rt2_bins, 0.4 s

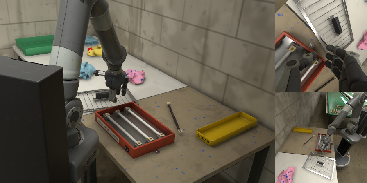R 558 13 105, 39 11 -92, 92 6 40, 29, tips 0 -27 176, 30 25 178, 0 25 178, -30 25 178. Base. Camera -610 -473 751, 85 27 -44, 33 -94 5

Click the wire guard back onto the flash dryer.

0 164 169 127 119 146 180 206 128 128 128 128 128 128 128 128 128 128 128 128 128 128 128
